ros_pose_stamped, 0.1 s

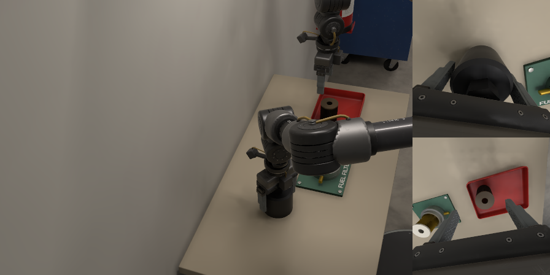R 380 -205 180, 0 0 -100, -30 -95 0, 90. L 521 160 41, 0 0 -100, -74 -68 0, 98. Camera 493 1133 1187, 16 -72 -68, -99 -12 -10
right_pose: {position: {x: 0.3795, y: -0.2048, z: 0.1799}, orientation: {x: 0.988, y: -0.153, z: 0.000, w: 0.000}}
right_gripper: {position: 0.0903}
left_pose: {position: {x: 0.5206, y: 0.1600, z: 0.0409}, orientation: {x: 0.916, y: -0.402, z: 0.000, w: 0.001}}
left_gripper: {position: 0.0978}

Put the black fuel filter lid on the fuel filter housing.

right_pose: {position: {x: 0.3795, y: -0.2049, z: 0.1799}, orientation: {x: 0.988, y: -0.154, z: 0.001, w: 0.000}}
left_pose: {position: {x: 0.5203, y: 0.1597, z: 0.0412}, orientation: {x: 0.916, y: -0.402, z: 0.000, w: 0.001}}
left_gripper: {position: 0.0651}
